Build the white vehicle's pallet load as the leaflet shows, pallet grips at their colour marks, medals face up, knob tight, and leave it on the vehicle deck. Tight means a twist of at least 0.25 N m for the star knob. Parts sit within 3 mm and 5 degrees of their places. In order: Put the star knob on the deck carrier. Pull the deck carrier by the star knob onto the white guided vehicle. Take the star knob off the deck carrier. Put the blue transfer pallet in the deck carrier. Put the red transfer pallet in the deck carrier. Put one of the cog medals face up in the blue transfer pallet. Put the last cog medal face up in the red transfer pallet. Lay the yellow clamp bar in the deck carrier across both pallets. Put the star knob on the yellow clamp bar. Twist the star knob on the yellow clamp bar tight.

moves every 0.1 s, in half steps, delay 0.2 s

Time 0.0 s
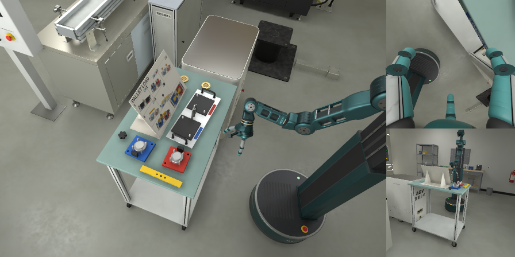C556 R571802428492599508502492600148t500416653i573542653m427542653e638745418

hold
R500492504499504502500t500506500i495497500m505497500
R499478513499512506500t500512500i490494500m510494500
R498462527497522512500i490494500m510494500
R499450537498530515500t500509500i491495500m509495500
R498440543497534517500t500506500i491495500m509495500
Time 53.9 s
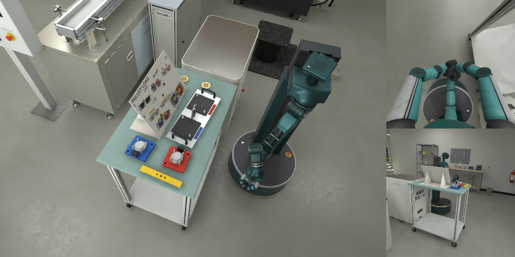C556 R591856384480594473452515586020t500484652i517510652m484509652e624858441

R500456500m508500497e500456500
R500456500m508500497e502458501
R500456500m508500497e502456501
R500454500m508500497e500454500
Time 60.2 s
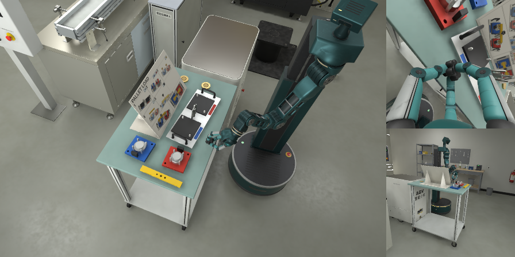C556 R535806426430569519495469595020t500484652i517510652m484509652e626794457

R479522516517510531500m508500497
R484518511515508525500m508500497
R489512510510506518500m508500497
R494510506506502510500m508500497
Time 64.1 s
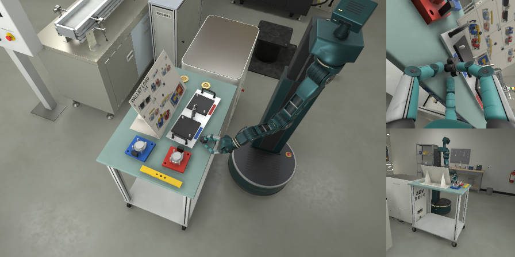C556 R532815430415539536516454587028t500477651i519511651m481511651e638798459

R528466489m494503503
R517456494492502493500t500492500i508505501m493504501
R505458499483504485500t500488500i511506500m490506500
R496464500476506478500
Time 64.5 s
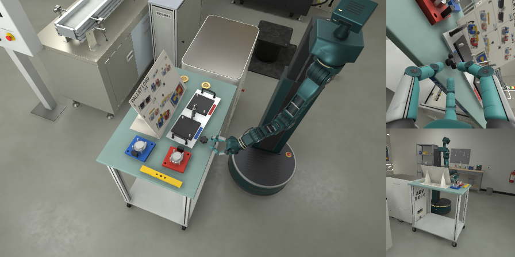C556 R538812428415539536516454587033t500475653i521512652m478512652e641799459

R492474502473508475500t500494500
R491476504471508474500
R492478505469508474500
R492480505469508474500
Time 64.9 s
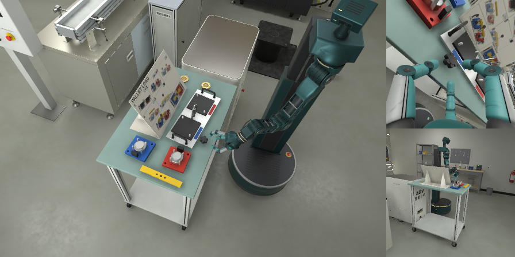C556 R538805427423555532514466593055t500464653i531518652m469518653e635797457

R490480506470510473500
R487482506470512473500
R487486506470514475500
R489490507470516475500
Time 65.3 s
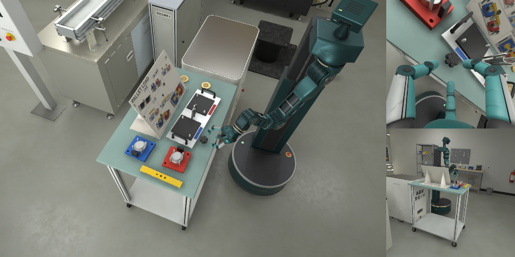C556 R537801428436574522515484598056t500464652i532518652m468518653e626793456

R488492509472518476500
R485492510474520477500
R483496509476522478500
R483498509477526479500
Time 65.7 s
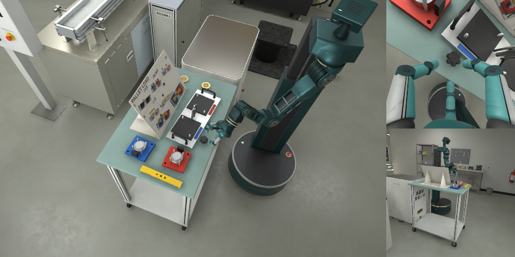C556 R535799429452587511525502597056t500464652i532518652m468518653e617789457

R483500509480530479500
R482502508484532479500
R480504507487532478500
R480508507491532476500
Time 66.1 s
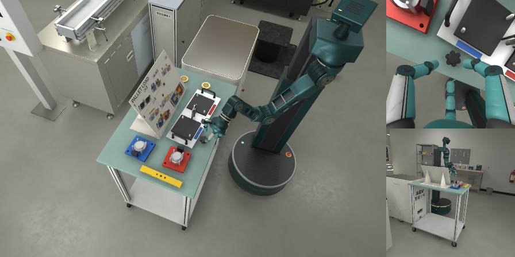C556 R532799431467594503543512590056t500464652i532518652m468518653e610785459

R479510508494532475500
R480512507495530476500
R483512506495528476500
R485510505496524479500
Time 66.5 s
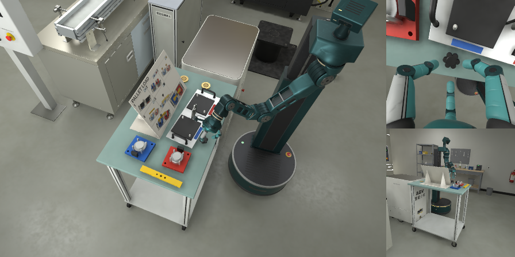C556 R528801433486599502566508575056t500464652i532518652m468518653e603780458

R489508503498518485500
R495504501500510493500
hold
R500500500
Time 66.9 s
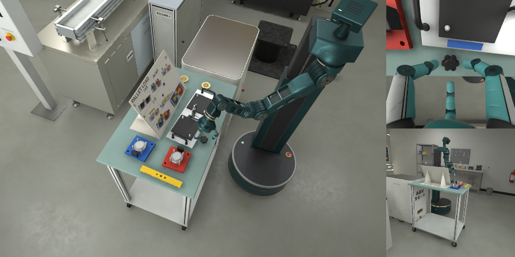C556 R526803434500600500577500563056t500464652i532518652m468518653e598774458

hold
hold
R501514498498498499500t500501500i499500500m501499500
R501528498t500502499i498499499m503498499
R500538500500498500500t500506499i493496498m508496498
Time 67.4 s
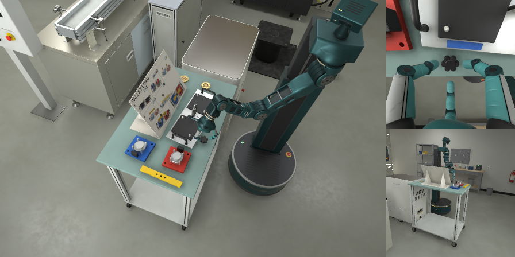C556 R525803434500600500578500563056t500464652i532518652m468518653e597774458

R500536500t500501500i499499500m501499500
R500532500t500504499i495497499m505497499
R500526500t500498501i502501501m497502501
R500516500
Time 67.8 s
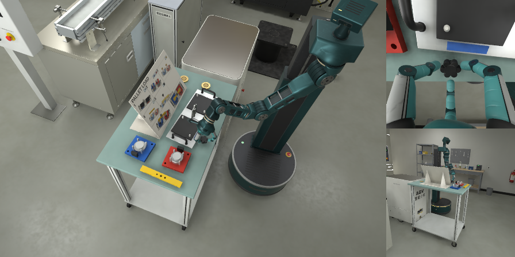C556 R526810433500600500577500564047t500468652i528516651m473515651e599776458

hold
hold
Rt500503500i498499500m502499500
Rt500509500i493496500m507496500
Rt500511500i490494500m510494500
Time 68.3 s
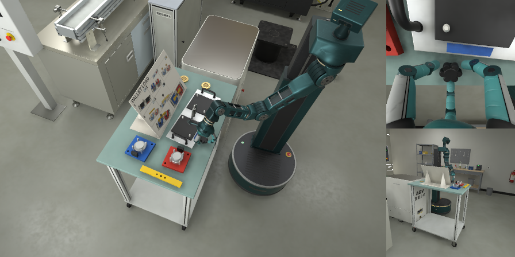C556 R525813433500600500577500564051t500466653i529517652m471517652e600777458

Rt500504499i496498499m504497499
Rt500501500i499500500m501500500
Rt500505498i496498498m505497498
Rt500510497i491494496m510494496
Rt500513495i486492494m514492494
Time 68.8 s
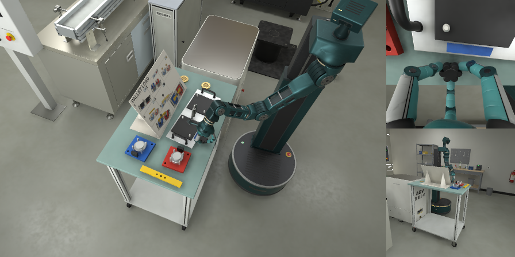C556 R526813433500600500577500564038t500473653i524514652m476514652e600777458

hold
hold
R500478500i488493495
R499456502
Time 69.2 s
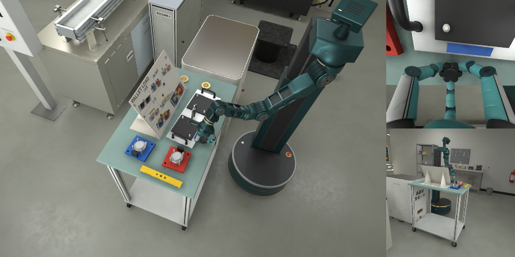C556 R526813433500600500577500564034t500475652i522513651m478513652e600777458

R497438510499496506500
R496436523497492512500
R491438543497488521500
R486440559498484527500
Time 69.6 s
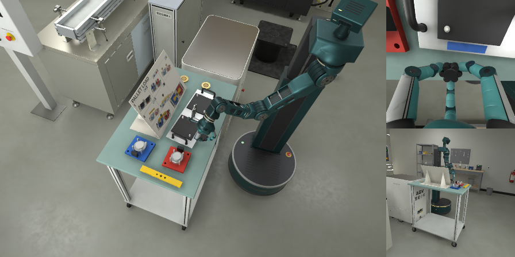C556 R525806434499600500576501565034t500475652i522513651m478513652e598775458

R482440573500480528500
R478434580500478523500
R475434585503478514500
R472436586507478504500
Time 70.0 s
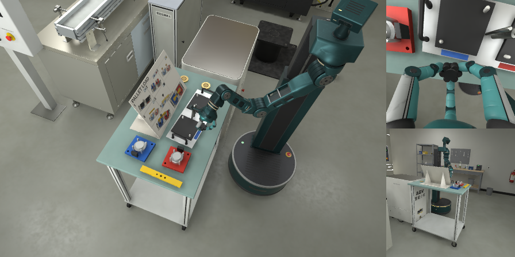C556 R522793445482598497567515572034t500475652i522513651m478513652e599777465

R470444585510478492500
R467454583510478480500
R468476574506480474500
R470496562504484470500
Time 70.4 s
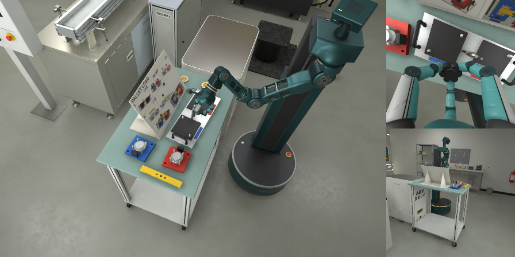C556 R517781462478597498554514583034t500475652i522513651m478513652e591768475

R479512543503490476500
R486518527502494485500
R496520511501496491500
R500514504
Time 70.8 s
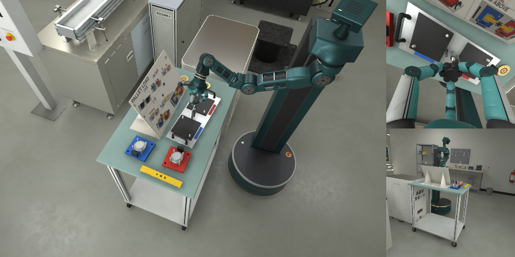C556 R512779475497600499546502589034t500475652i522513651m478513652e581750483

R500508500
hold
R500500500501500503500
hold
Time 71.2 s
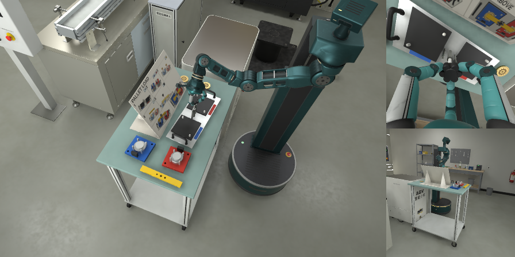C556 R511782477501600499544500590034t500475652i522513651m478513652e580747484

hold
R501500498
R499504497
R499508495500502500500
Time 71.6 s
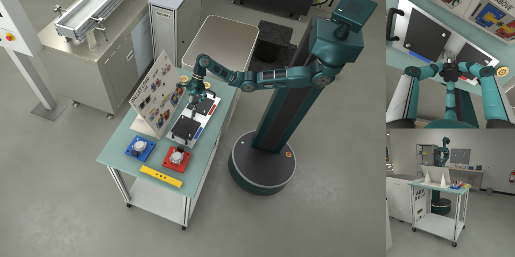C556 R511782477500600500544500590034t500475652i522513651m478513652e580748484

R499510497
R501510498
R500510500
R500510500
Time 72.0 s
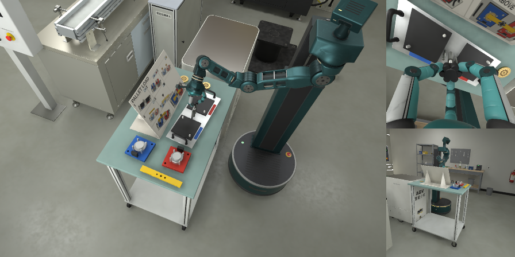C556 R511783477500600500545500589034t500475652i522513651m478513652e580749483

R500510500
R501510498m513491494
R503514499i489493496m512491495
R500500500
